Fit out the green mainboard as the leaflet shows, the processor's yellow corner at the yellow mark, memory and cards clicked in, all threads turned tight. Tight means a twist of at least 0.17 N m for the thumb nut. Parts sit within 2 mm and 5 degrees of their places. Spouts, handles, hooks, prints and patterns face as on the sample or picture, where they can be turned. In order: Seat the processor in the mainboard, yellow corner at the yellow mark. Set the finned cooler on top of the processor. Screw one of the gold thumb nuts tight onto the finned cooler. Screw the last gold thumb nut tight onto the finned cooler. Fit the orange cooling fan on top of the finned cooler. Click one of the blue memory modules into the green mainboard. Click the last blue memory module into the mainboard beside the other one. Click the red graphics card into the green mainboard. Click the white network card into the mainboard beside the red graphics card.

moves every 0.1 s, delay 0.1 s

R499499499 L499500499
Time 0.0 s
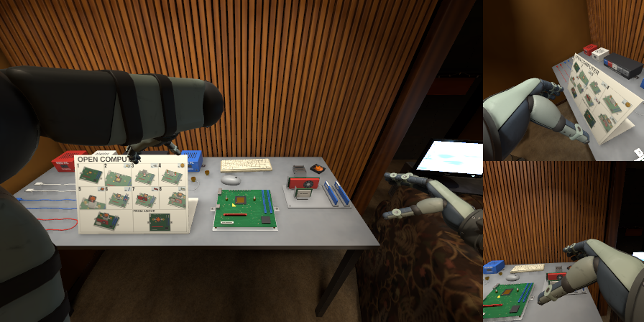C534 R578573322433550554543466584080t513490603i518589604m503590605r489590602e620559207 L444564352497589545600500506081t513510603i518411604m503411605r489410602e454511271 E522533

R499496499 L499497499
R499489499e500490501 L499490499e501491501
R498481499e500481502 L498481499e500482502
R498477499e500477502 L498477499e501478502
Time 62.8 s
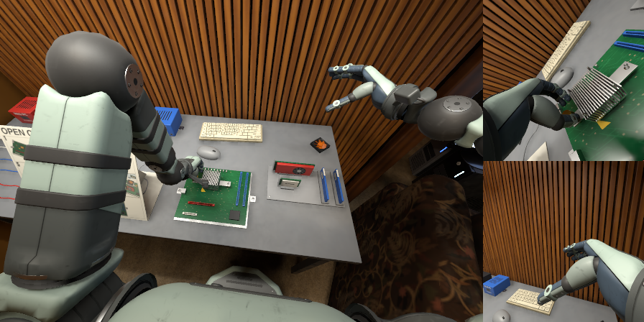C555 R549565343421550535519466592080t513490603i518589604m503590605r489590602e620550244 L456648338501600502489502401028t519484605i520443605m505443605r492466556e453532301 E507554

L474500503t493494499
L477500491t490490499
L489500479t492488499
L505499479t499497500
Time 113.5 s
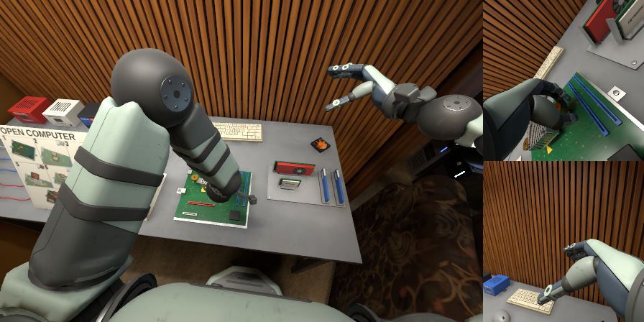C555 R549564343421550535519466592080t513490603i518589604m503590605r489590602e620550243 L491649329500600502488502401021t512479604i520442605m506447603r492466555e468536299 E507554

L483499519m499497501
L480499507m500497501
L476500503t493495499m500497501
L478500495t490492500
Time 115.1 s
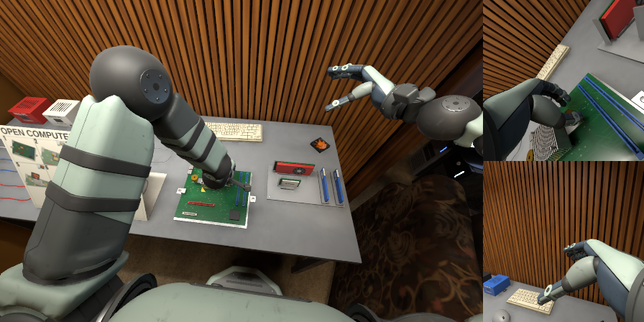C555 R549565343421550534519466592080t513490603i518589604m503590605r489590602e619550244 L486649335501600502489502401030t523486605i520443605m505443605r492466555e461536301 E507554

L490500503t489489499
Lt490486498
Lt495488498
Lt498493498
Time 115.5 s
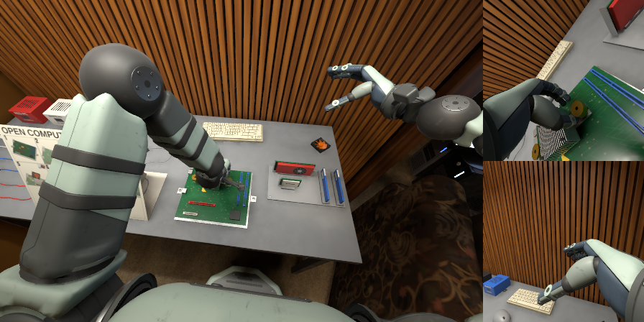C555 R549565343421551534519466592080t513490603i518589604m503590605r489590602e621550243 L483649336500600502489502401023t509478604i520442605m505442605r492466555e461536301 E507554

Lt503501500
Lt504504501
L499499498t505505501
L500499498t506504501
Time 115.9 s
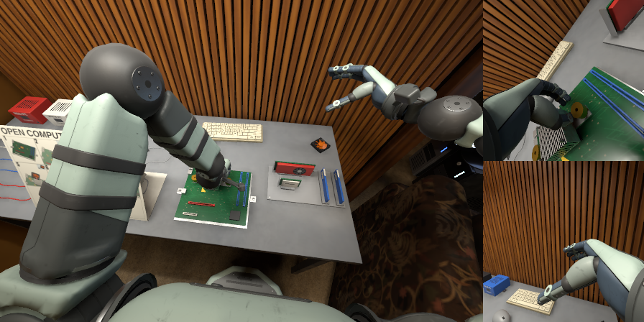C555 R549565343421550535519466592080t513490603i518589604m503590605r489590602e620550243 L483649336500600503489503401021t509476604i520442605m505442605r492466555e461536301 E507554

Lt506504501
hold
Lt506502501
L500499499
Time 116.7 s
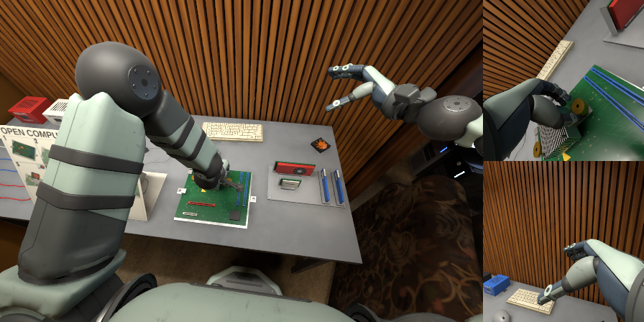C555 R549565343421550534519466592080t513490603i518589604m503590605r489590602e620550243 L481649332500600503489503401025t517480605i520442605m505442605r492466555e460535301 E507554

L507499478t497499500
L516500487t496499500
L523501489i500509499
L525500491i500513499e512505499
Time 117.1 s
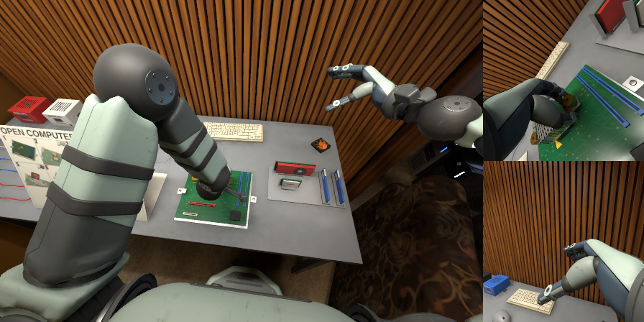C555 R549565343421551534519466592080t513490603i518589604m503590605r489590602e621550242 L486649327499600504490503401032t513479605i520433606m504436607r492466555e469535298 E507554

L518500506i500514498m501507498
L504500523i500505499m501513497
L489499523i500499500m501507498
L482500513i500497501m501501500
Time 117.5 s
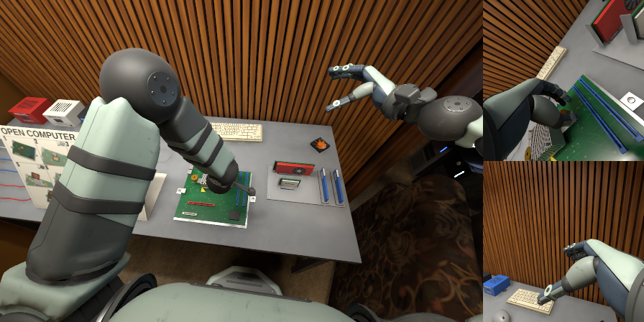C555 R549565343421550535519466592080t513490603i518589604m503590605r489590602e620550243 L488649334500600502489502401023t515480605i520445605m505444604r492466555e464536301 E507554

L481500505m500499501
L483500502t492497499
L486500501t487495499i500499500
Lt484495499m500499500
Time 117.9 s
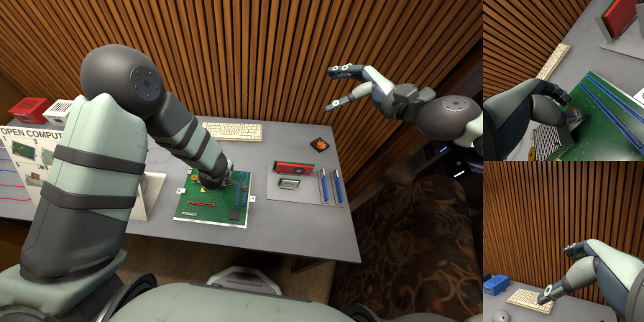C555 R549565343421550535519466592080t513490603i518589604m503590605r489590602e619550244 L485649335501600502489502401027t526482605i520443606m505443605r492466555e459536302 E507554

L489500502t482494499
Lt480494499
Lt478493498
L485500502t476492498
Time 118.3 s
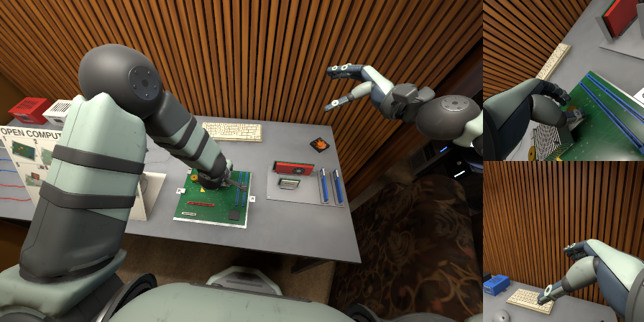C555 R548565343421550535519466592080t513490603i518589604m503590605r489590602e619550244 L484649335502600502489502401027t526482605i520442606m505442605r492466555e459536302 E507554

L482500500t475491497
L483500489t473489496
L494499478
L507500478t501500500
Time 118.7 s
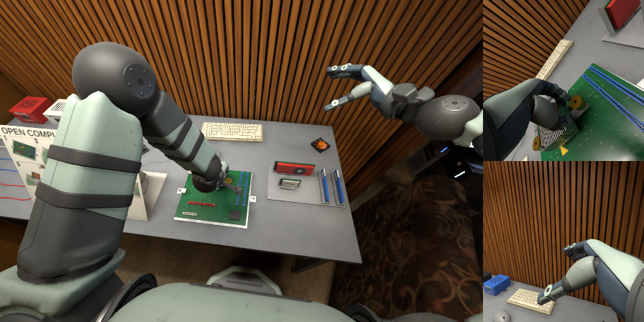C555 R549565343421551534518466592080t513490603i518589604m503590605r489590602e621550243 L482649330501600503489503401017t504472602i520442606m505442605r492466555e461535301 E507554

L516499486t503506502m500501500
L524500488t507507503i500505499
L528500490t507504502i502510499
L520500499t505502501i501514498
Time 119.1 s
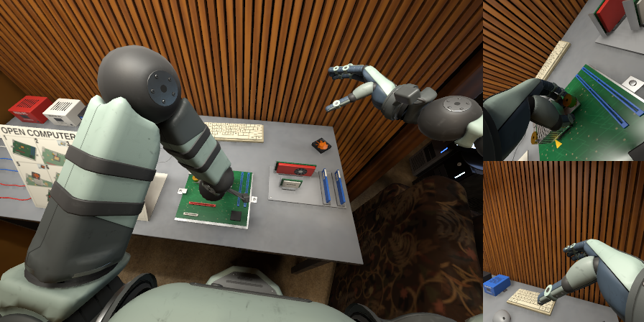C555 R549565343421551534519466592080t513490603i518589604m503590605r489590602e622550242 L486649327497600504491503400029t510478604i520432606m502441606r492466555e470535298 E507554

L514500508499502497500i500516497
L511500508500498497500i499516497
L504500502500492499500
L496500500500489500500i500498501m502501499
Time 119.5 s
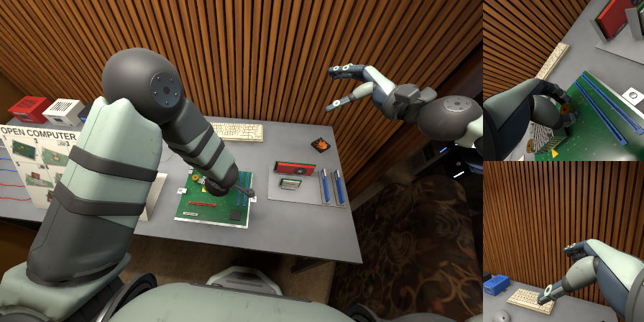C555 R549565343421550535519466592080t513490603i518589604m503590605r489590602e620550243 L488649331500600503496503400021t512479605i520449604m505442606r492466555e468536299 E507554

L492500499500489499500i500494502m500501500
L491500499500489499500
L492500499500490500500m499501500
L496499499500494500500i500499500
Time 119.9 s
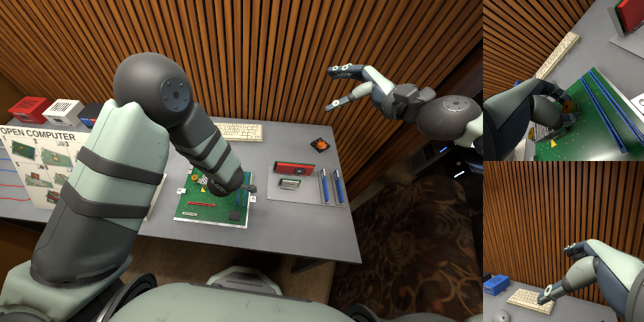C555 R549565343421551534519466592080t513490603i518589604m503590605r489590602e620550243 L485649331500600503513503401023t512479605i520443606m505443606r492466555e471537299 E507554

L499499499
hold
hold
hold
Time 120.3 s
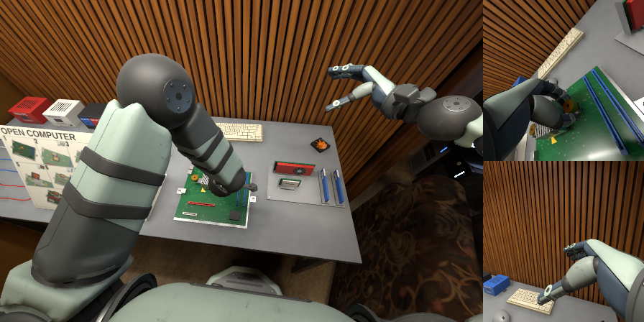C555 R549565343421550534519466592080t513490603i518589604m503590605r489590602e620550243 L485649331500600503514503401024t512479605i520442606m505443605r492466555e471537299 E507554

hold
L499500500
L498501500
hold
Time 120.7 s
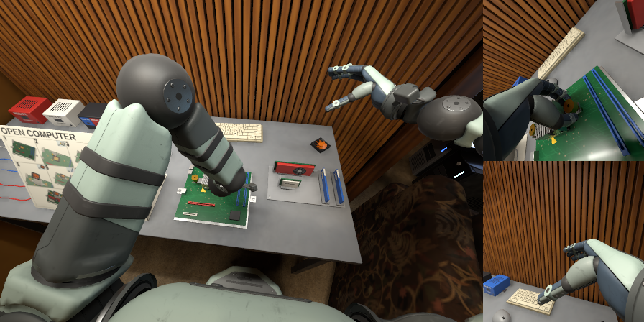C555 R549565343421550534519466592080t513490603i518589604m503590605r489590602e620550243 L485649331500600503514503401024t512479605i520442606m505443605r492466555e471538299 E507554

hold
hold
L500499499t500496500i500504500m500504500
L500498499500501500500t500494500i500506500m500505500
L500499500500502500500i500506500m500505500
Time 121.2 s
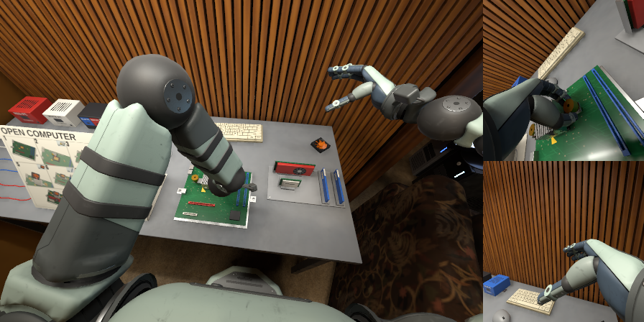C555 R549565343421550534519466592080t513490603i518589604m503590605r489590602e620550243 L485649331500600502514502401019t512477605i520444606m505446606r492466555e471537299 E507554

L500499500500503500500t501500500i500501500m500506500
L500499499500505500500t501497499i500502499m500501499
L500499499500509500500t502485496i499509498m500505498r500500499
L501500499500513500500t503474491i498514496m499509495r500500497
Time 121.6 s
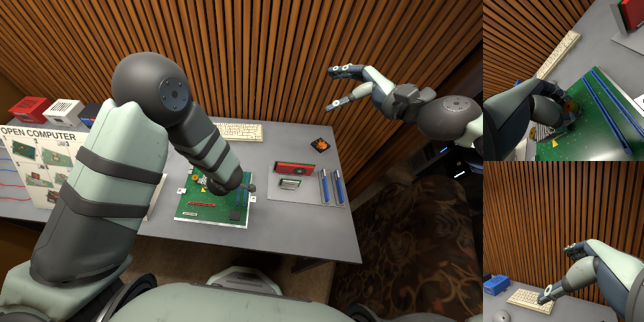C555 R549565343421550534519466592080t513490603i518589604m503590605r489590602e620550243 L485649331499600502505502400017t512476605i520446606m505448605r492466555e469537300 E507554

L501499499500517500500m499510495
L502499499500519499500t503474489i498515494m500510495
L503500499500519499500t503472488i497517494m500511495r500500498
L504499498500519499500t502469485i497519492m500512494r500500498
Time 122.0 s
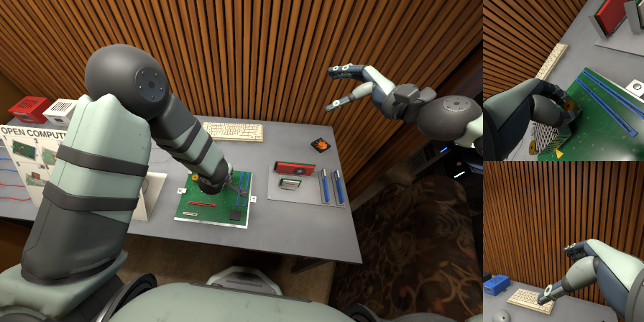C555 R549565343421550534519466592080t513490603i518589604m503590605r489590602e621550243 L485649331500600502479502402014t515475605i520446606m505450604r492466552e460535302 E507554

L506499497500520499500t500469486i497519493m500511495r500500498
L506499496500520499500r500500498
L507499495500520499500t498469486r500500498
L508499494500520499500
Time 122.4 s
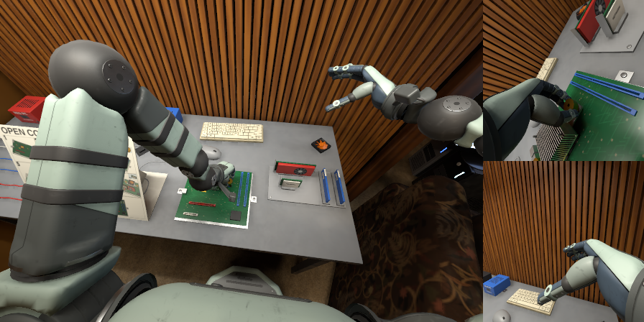C555 R549565343421551534519466592080t513490603i518589604m503590605r489590602e621550243 L486649331500600503453503412014t516475605i519445606m504451605r492466549e450535303 E507554

L508499493499519499500t497469486r500499498
L508499493499513499500
hold
Lt496469486m500509495r500499499
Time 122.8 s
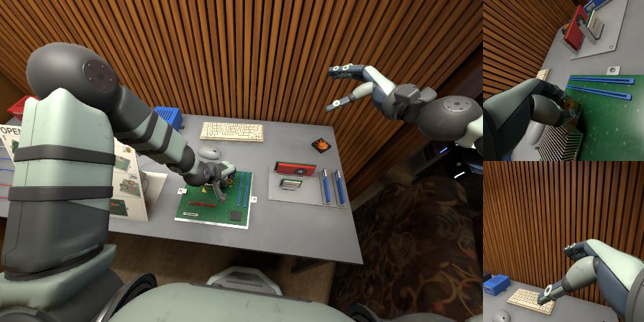C555 R549565343421551534519466592080t513490603i518589604m503590605r489590602e621550242 L486649331500600504439503421014t516475605i519445606m504451605r492465548e445536303 E507554

hold
L508499493498503499500t495469485i498520492
L508499492498510499500
L508499491499515499500
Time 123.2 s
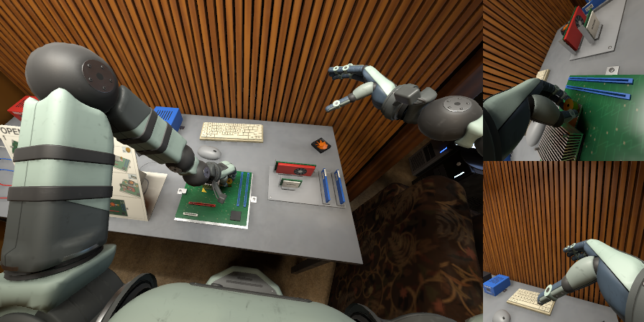C555 R549565343421551534519466592080t513490603i518589604m503590605r489590602e621550242 L486649331500600503435503424014t515474605i519445606m504451605r492464547e443536303 E507554

L508499491499512498500t495470486m501510495
hold
hold
Lt501470486i498519493m501511494
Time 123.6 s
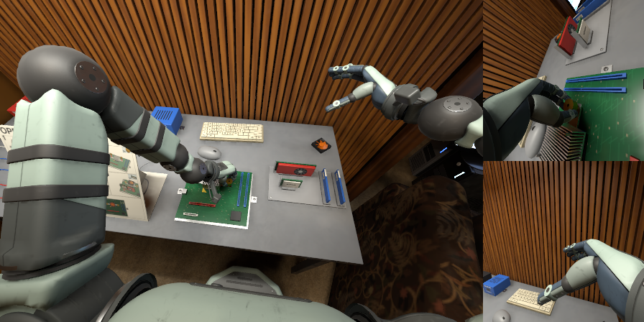C555 R549565342421551534519466592080t513490603i518589604m503590605r489590602e621550242 L486649331501600504429504430014t515474605i519444606m504451605r492464547e441537303 E507554

L507499492t501476490i499515495m501509495
L504499495499501500500t500492498i500505499m500503499
L500498498500500500500t499500500i501500500m499500500
L499498499t498501500i500499500m500499500
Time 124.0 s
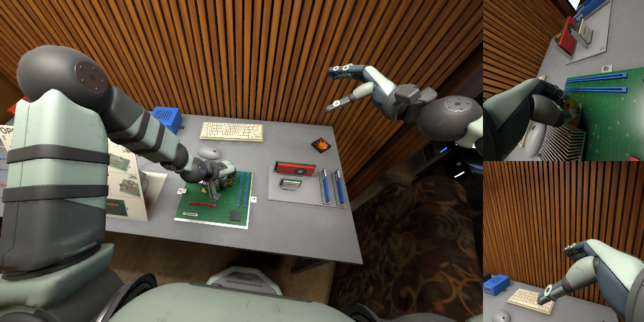C555 R549565342421550534519466592080t513490603i518589604m503590605r489590602e621550242 L485649331501600504429504429016t517476605i519443606m503450605r492464547e440537303 E507554

Lm500499500
L499500499500500500500t499500500i500499500m500499500
L499500499t499502500i500498500m500497500
Lt499506499i500494499m500491499r500501502
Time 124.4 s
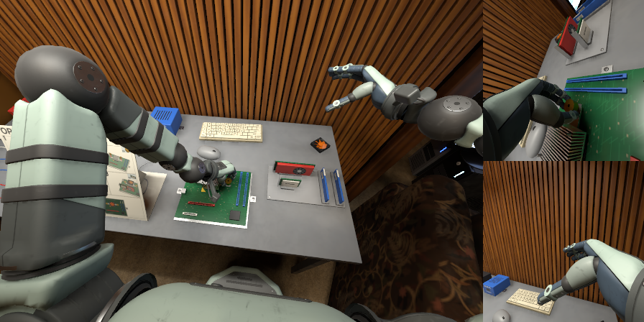C555 R549565343421550534519466592080t513490603i518589604m503590605r489590602e620550243 L485649332501600504429504429020t515477605i519441606m503448605r492464547e440537304 E507554

Lt498507499m501488499r500501504
Li501498499m501492500r500501504
Lt498502500m501497501r500501505
Ri499500500m500494500r500499500 Lm501500501r500501505
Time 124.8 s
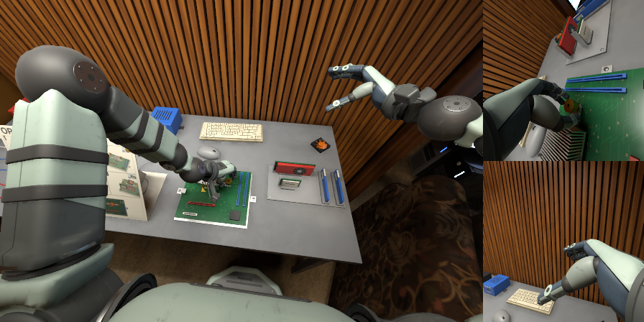C555 R549565343421550534519466592080t513490603i518589604m503590605r489590602e620550243 L485649332501600504429504430034t513484604i520437605m504438605r492466552e440537304 E507554

Ri497500500m500472495r500483501 Li500501500
Ri496500500m501453477r501456489 Lt500499500
Ri496500500m502458464r502448464
Rm502477467r502466456
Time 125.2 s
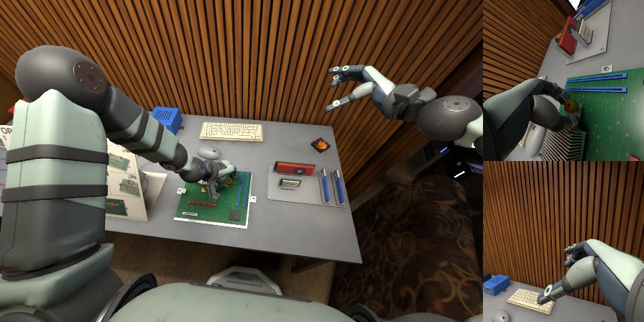C555 R549565343421550534519466592064t513490603i514589604m504543584r490545589e620550243 L485649332501600504429504429032t513483604i520438605m505438605r492466555e440537304 E507554

Rr501489467
Rm500498493
Rm500500495r500500495
R499500499t500501500i500499500 L499499499
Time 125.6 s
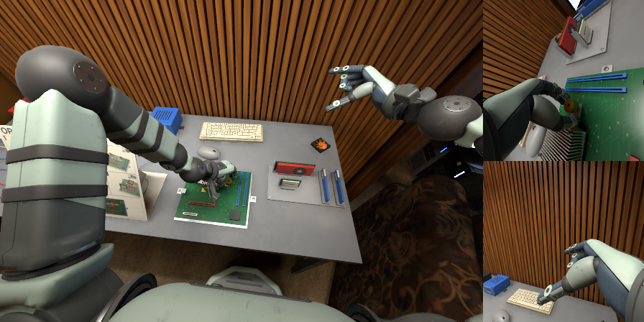C555 R549565343421550534519466592061t513489603i513589604m505536564r491534556e620550243 L485649332501600504429504429032t513483604i520438605m505438605r492466555e440537304 E507554

R501504501499501500500 L499497499
R504510503498503500500 L499493499
R508519506497506499500 L499486500
R512528510496508499500 L499479500
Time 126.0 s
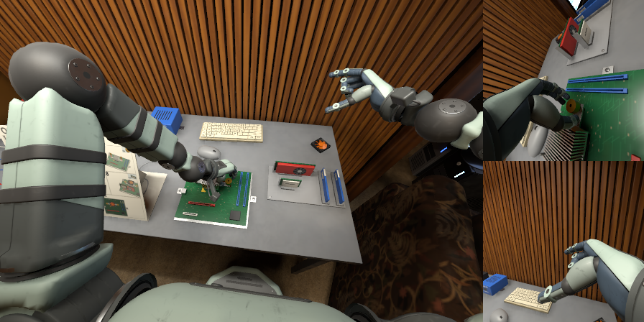C555 R552570345423552537523469592059t513491603i513588604m505537562r491534556e620551244 L485646332501600504429504429032t513483604i520438605m505438605r492466555e439534302 E507554

R515535513495510499500 L498469500
R518541515494512499500 L497461500
R519543516493512499500 L496455501e488470471
R518544516493512499500 L496451501e487470467
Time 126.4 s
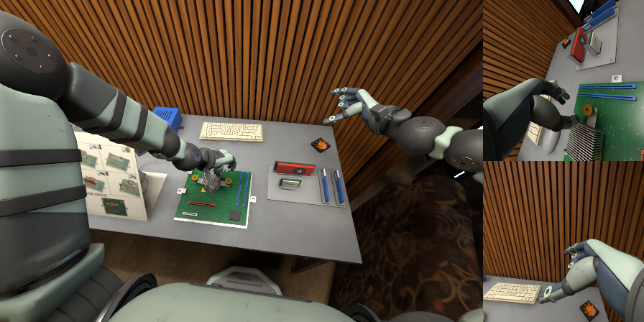C555 R560587352430557544538477590059t513490603i513588604m505537562r491534556e619553249 L484630332501600504429504430032t513483604i520438605m505438605r492466555e436522292 E507554

R518543517494513499500 L495449502e490471465
R519543517494513499500 L495449502e492474464
R519543517494512499500 L495449502
R519544516493512499500 L495448502
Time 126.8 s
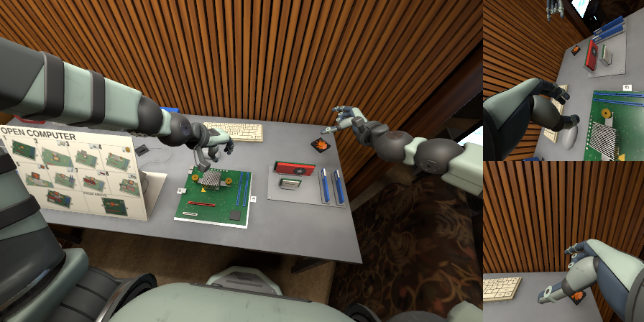C555 R569607360440562550554485583059t513490603i513588604m505537562r491534556e617555258 L483607333501600504429504430032t513483604i520438605m505438605r492466555e432510275 E507554

R518543516493513499500 L495448502
R518543517493513499500 L496450501
R518543517494513499500 L496456501
R519543517494512499500 L497464501e482501490
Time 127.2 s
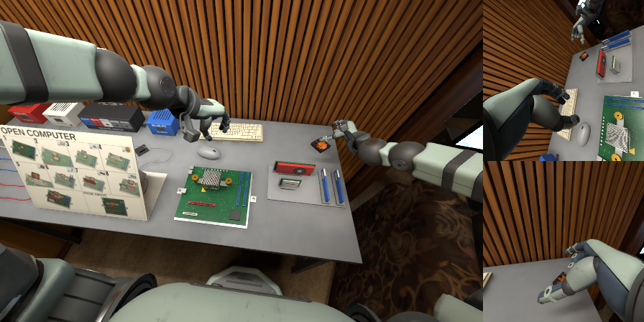C555 R578627368451568554569492572059t513490603i513588604m505537562r491534556e611559270 L481586334501600504429504430032t513483604i520438605m505438605r492466555e429505262 E507554

R519543517493512499500 L498474501e477507500
R518542517493512499500 L497484500e484506502
R516537515494511499500 L498493500e494503502
R514531512495510499500 L499497499
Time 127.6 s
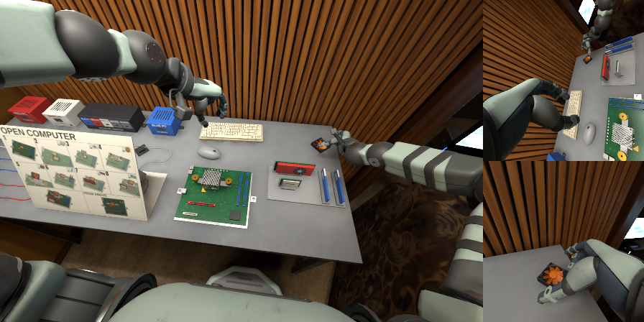C555 R586646375461575554580498560059t513490603i513588604m505537562r491534556e603568281 L481578335501600504429504430032t513483604i520438605m505438605r492466555e422507261 E507554

R510521508497507499500 L500499498
R505512504498504500500
R502505501499502500500
hold
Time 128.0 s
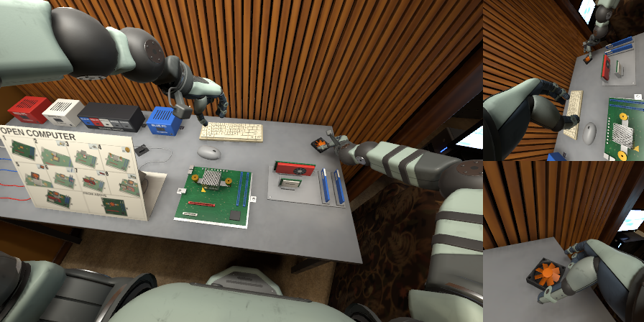C555 R589653378465577554584500554059t513490603i513588604m505537562r491534556e598572285 L480578335501600504429504430032t513483604i520438605m505438605r492466555e421507261 E507554

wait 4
R499498498
hold
hold
hold
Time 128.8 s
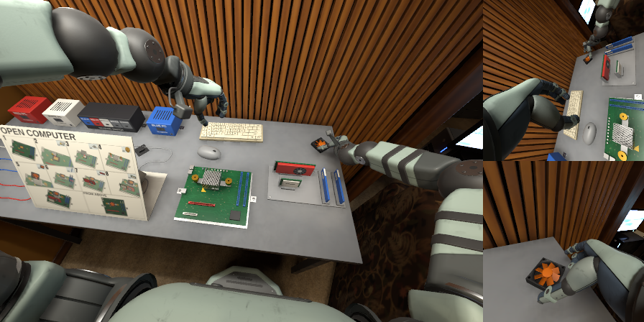C555 R589653378466577554584500554059t513490603i513588604m505537562r491534556e598572285 L480578335501600504429504430032t513483604i520438605m505438605r492466555e422507261 E507554

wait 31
R499501500t500507501i500492501
R498504502t500509501i500490501
R496508504t500508501i500491501
R495510505t500506500i500493500
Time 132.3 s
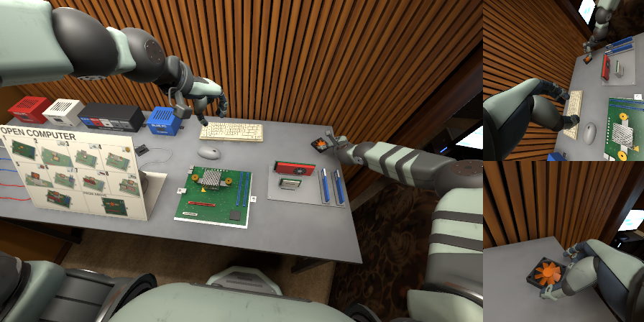C555 R589655379466577554584500554046t513499604i513578605m505537562r491534556e597574286 L480578335501600504429504430032t513483604i520438605m505438605r492466555e422507261 E507554

R495512506501501499500t500506500i500493500
R495512505t500506500i500494500
R497508504t500506500i500493500
R498505502t500501500i500497500
